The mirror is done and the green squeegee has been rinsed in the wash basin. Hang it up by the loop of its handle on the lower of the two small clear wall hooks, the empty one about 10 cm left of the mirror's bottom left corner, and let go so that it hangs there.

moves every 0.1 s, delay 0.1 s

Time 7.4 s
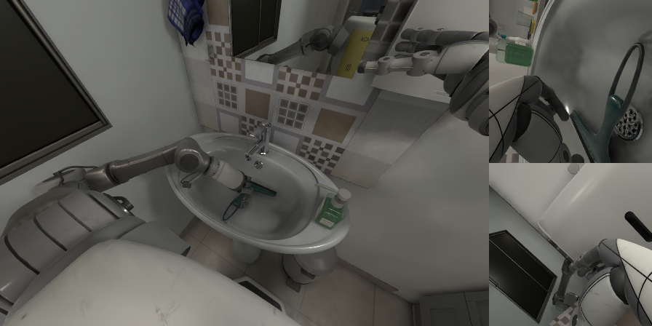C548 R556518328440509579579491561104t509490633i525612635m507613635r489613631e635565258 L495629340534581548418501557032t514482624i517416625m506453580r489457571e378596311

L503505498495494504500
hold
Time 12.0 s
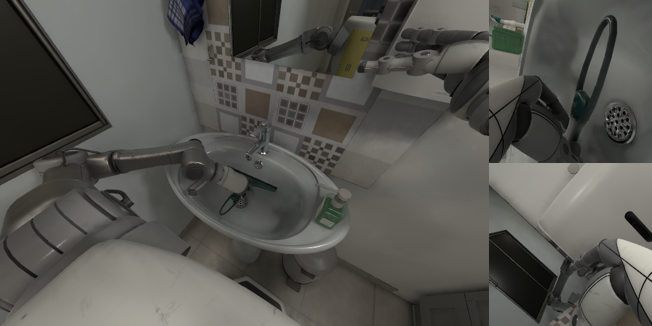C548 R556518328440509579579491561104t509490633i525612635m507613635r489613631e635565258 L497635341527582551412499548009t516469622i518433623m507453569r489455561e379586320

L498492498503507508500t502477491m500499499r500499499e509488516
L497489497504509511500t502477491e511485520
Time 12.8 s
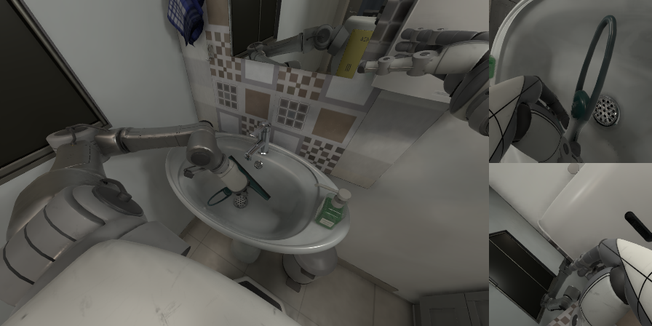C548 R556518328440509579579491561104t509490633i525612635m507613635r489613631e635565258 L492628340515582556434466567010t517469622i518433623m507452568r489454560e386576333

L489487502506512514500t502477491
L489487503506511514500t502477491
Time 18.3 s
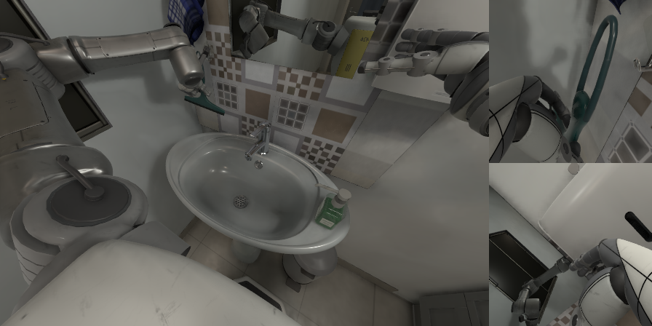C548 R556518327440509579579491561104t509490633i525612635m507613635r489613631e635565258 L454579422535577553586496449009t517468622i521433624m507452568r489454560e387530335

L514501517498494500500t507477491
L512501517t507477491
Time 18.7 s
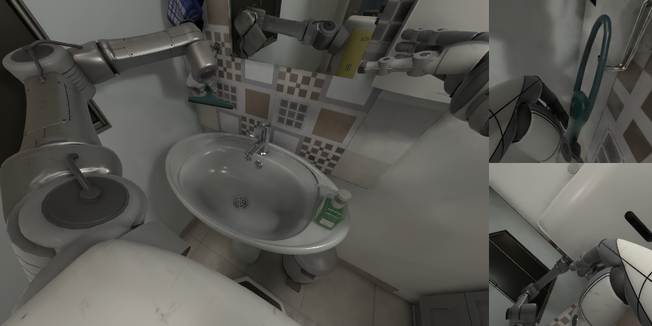C548 R556518327440509579579491561104t509490633i525612635m507613635r489613631e635565257 L459580429530579554591493459010t517469622i518433624m507452568r489454560e396535343

L502515500t507477490
L500514498t507477490
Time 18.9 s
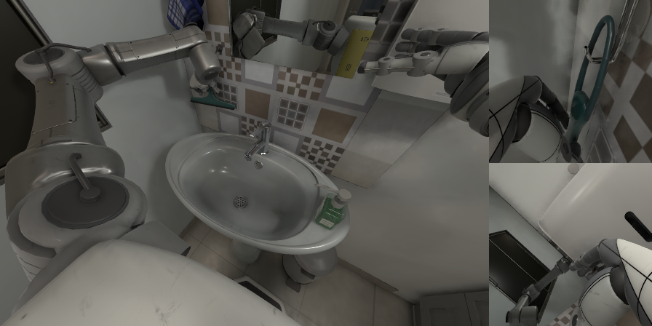C548 R556518327440509579579491561104t509490633i525612635m507613635r489613631e635565257 L460583432530579554591494459010t517469622i518433624m507452568r489454560e397536345

L500509498t507477490
L500504498t507477490
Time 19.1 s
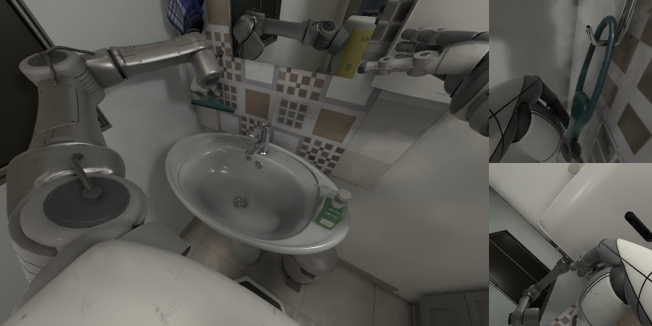C548 R556518327440509579579491561104t509490633i525612635m507613635r489613631e635565257 L460585432530579554591494459010t517469622i519434624m507452568r489454560e398538345

Lt507476490
Lt507476490i503520490
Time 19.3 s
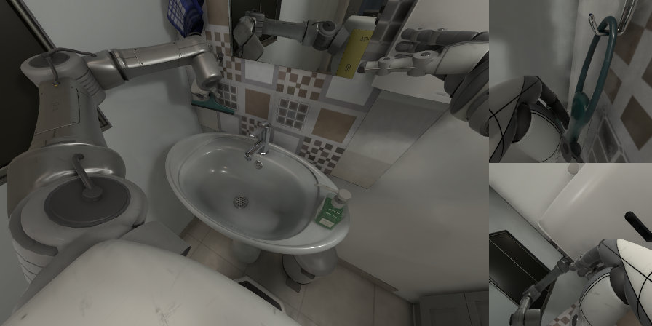C548 R556518327440509579579491561104t509490633i525612635m507613635r489613631e635565257 L460587432530579554591494459010t516469622i519434624m507452568r489454560e398538345

L500499499t507476490
Lt507477490
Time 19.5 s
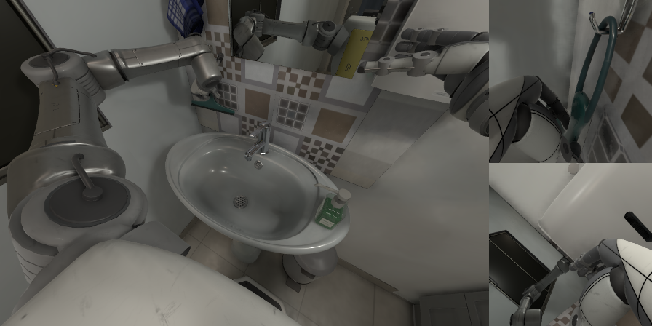C548 R556518327440509579579491561104t509490633i525612635m507613635r489613631e635565257 L460587432530579554591494459010t517468622i520433624m507452568r489454560e397538345

Lt507478491i501521488
L500498499t507478491
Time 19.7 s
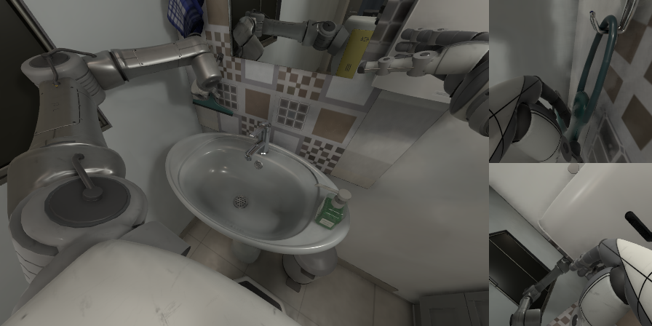C548 R556518327440509579579491561104t509490633i525612635m507613635r489613631e635565257 L460587432530579554591494459009t517468622i522433624m507452568r489454560e398538345

Lt508478491
Lt507477491
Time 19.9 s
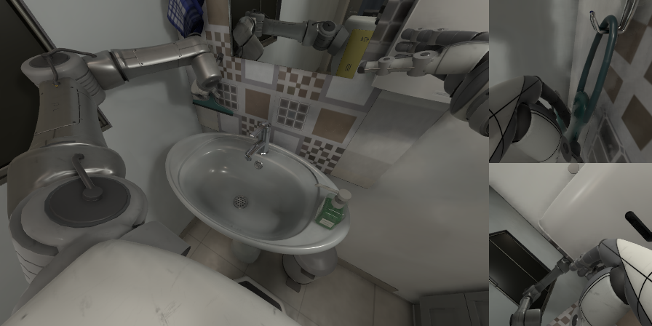C548 R556518327440509579579491561104t509490633i525612635m507613635r489613631e635565257 L460587432530579554591494459009t517468622i521433624m507452568r489454560e398538345

Lt508477491
Lt508477491
Lt506483494i501517491
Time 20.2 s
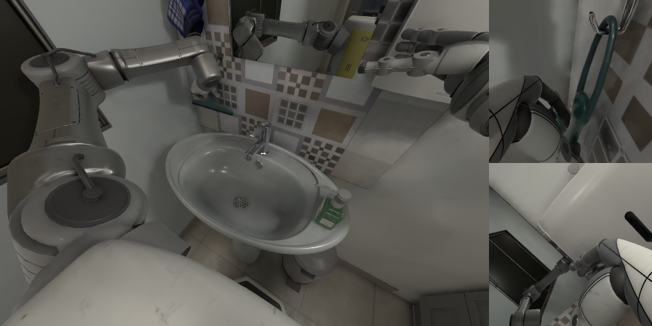C548 R556518327440509579579491561104t509490633i525612635m507613635r489613631e635565257 L460587432530579554591494459010t516469622i521433624m507452568r489454560e398538345

Lt502494499i500506498
Lt500501500i500499500
hold
Lt500501500i500499500
hold
Lt500502500i500497500
Lt499507499i499491499m500501504r500501503
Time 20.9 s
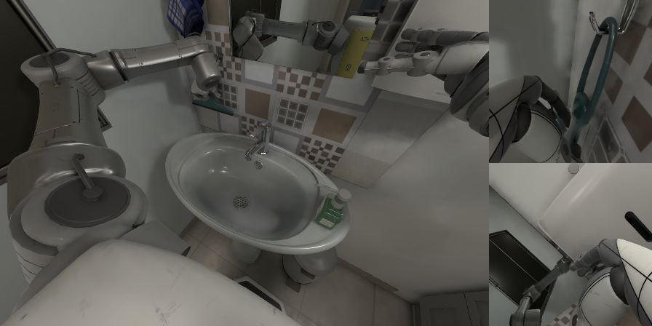C548 R556518327440509579579491561104t509490633i525612635m507613635r489613631e635565257 L460587432530579554591494459013t516470622i521431624m507452568r489454560e398538345

Lt498510499i497488499m500501507r500501506
Lt498511502i496489500m500502508r500501507
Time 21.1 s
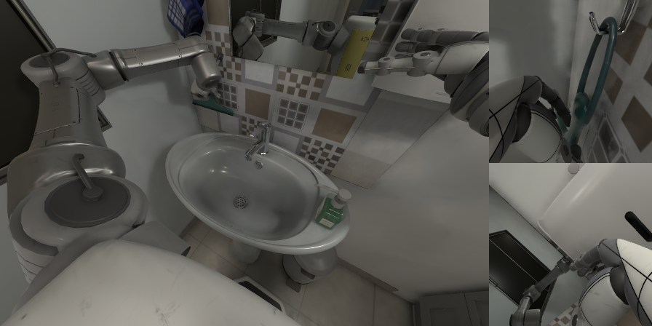C548 R556518327440509579579491561104t509490633i525612635m507613635r489613631e635565257 L460587432530579554591494459014t516471622i521430624m507452568r489454560e398538345

Li497492502m500500507r500501506
Lm500500505r500501505
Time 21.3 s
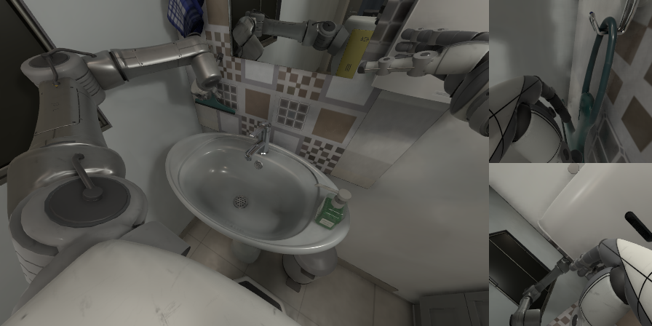C548 R556518327440509579579491561104t509490633i525612635m507613635r489613631e635565257 L460587432530579554591494459027t515480622i518420624m507453575r489455565e398538345

Lt500501500r500501504
Lm500500502
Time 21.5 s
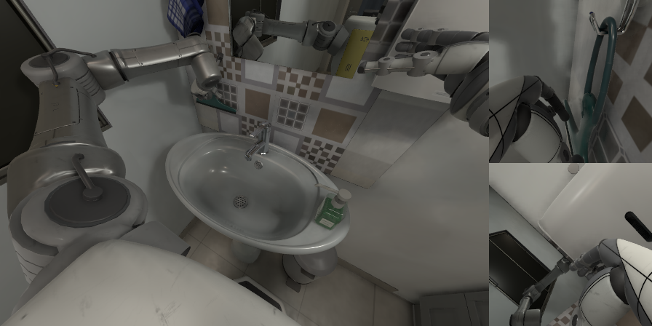C548 R556518327440509579579491561104t509490633i525612635m507613635r489613631e635565257 L460587432530579554591494459032t514483624i517416625m507453578r489456569e398538345

hold
hold
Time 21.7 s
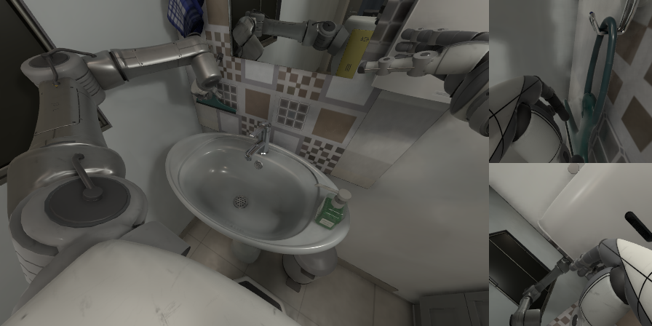C548 R556518327440509579579491561104t509490633i525612635m507613635r489613631e635565257 L460587432530579554591494459032t514483624i517416625m507453580r489456571e398538345

L500498497
L496498491
L492497482
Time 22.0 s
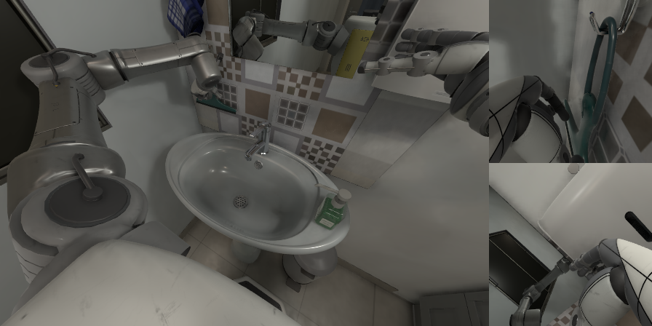C548 R556518327440509579579491561104t509490633i525612635m507613635r489613631e635565257 L460587432530579554591494459033t514483624i517416625m507453580r489456571e397538345

L493494471
L498491463
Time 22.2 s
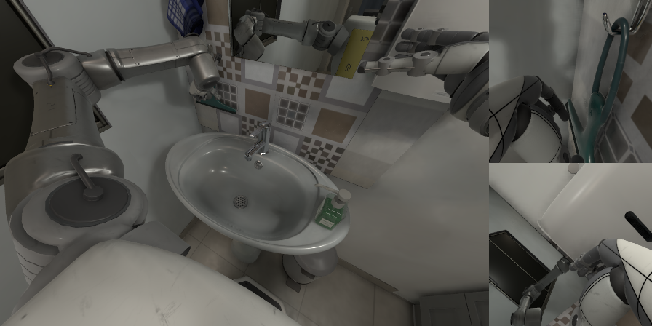C548 R556518327440509579579491561104t509490633i525612635m507613635r489613631e635565257 L459587430530579554591494459033t514483624i517416625m507453580r489456571e395537343

L508488458
L516486456
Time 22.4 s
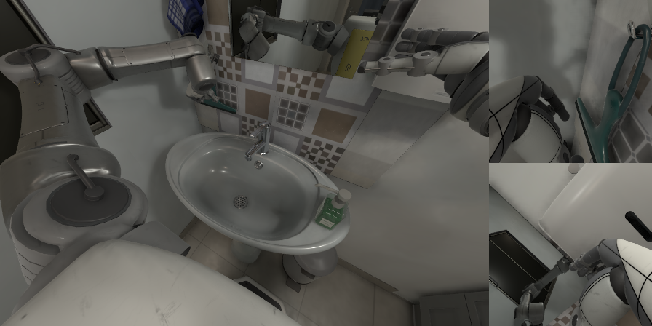C548 R556518327440509579579491561104t509490633i525612635m507613635r489613631e635565257 L458586423530578554591494459033t514483624i517416625m507453580r489456571e392535341

L521486457
L520487462
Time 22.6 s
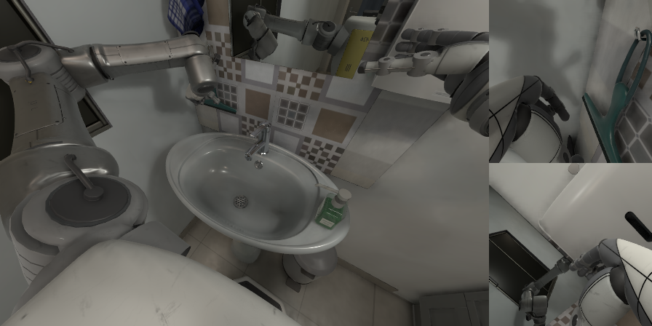C548 R556518327440509579579490561104t509490633i525612635m507613635r489613631e635565257 L461583412530578555591494459033t514483624i517416625m507453580r489456571e392533340

L513491476
hold
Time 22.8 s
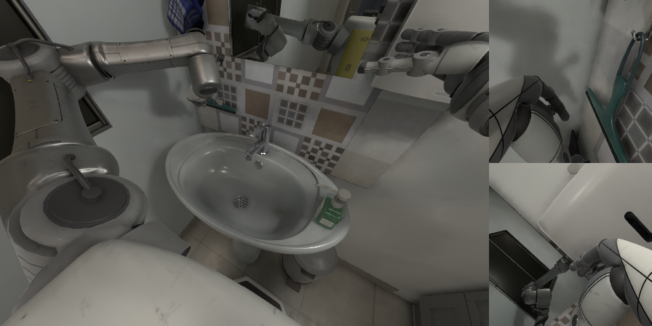C548 R556518327440509579579491561104t509490633i525612635m507613635r489613631e635565257 L465580404530578555591494459033t514483624i517416625m507453580r489456571e392533341

hold
hold
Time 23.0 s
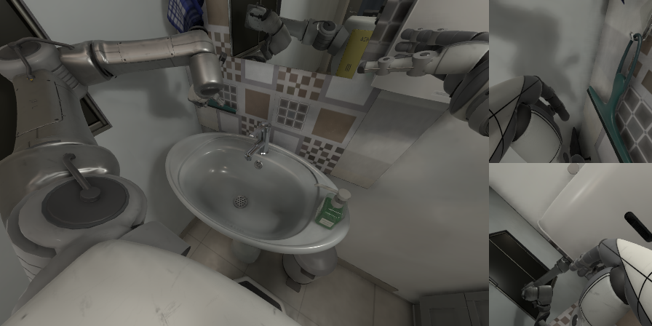C548 R556518327440509579579491561104t509490633i525612635m507613635r489613631e635565258 L466579402530578554591494459033t514483624i517416625m507453580r489456571e393533341

hold
hold
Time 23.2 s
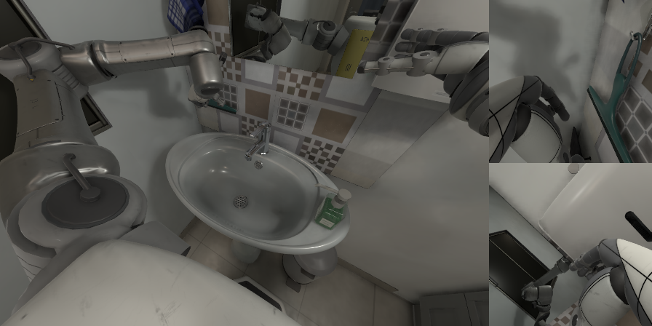C548 R556518327440509579579491561104t509490633i525612635m507613635r489613631e635565258 L466580402530579554591494459033t514483624i517416625m507453580r489456571e393533341

hold
hold
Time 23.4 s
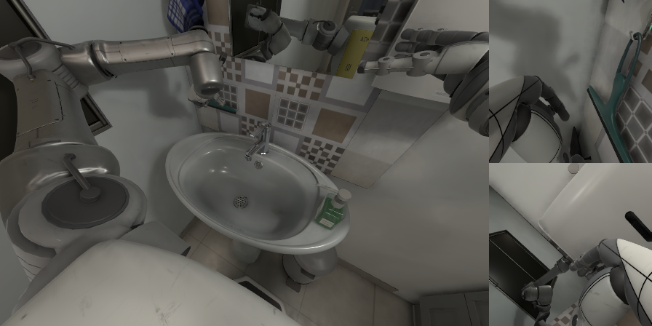C548 R556518327440509579579491561104t509490633i525612635m507613635r489613631e635565257 L466580402530579554591494459033t514483624i517416625m507453580r489456571e393533341

hold
hold
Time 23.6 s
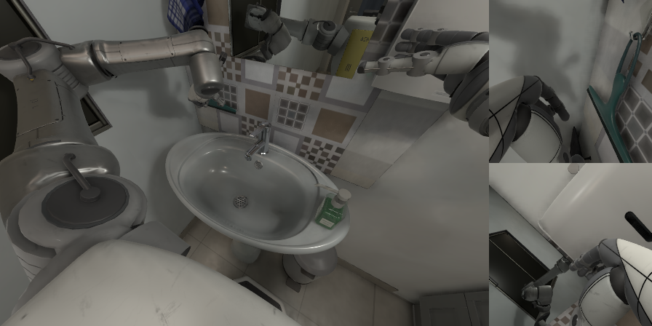C548 R556518327440509579579491561104t509490633i525612635m507613635r489613631e635565258 L466580402530579554591494459033t514483624i517416625m507453580r489456571e393533341

hold
hold
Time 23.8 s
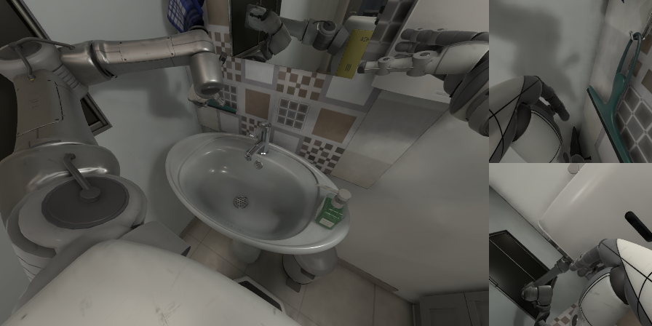C548 R556518327440509579579491561104t509490633i525612635m507613635r489613631e635565258 L466580402530579554591494459033t514483624i517416625m507453580r489456571e393533341

done
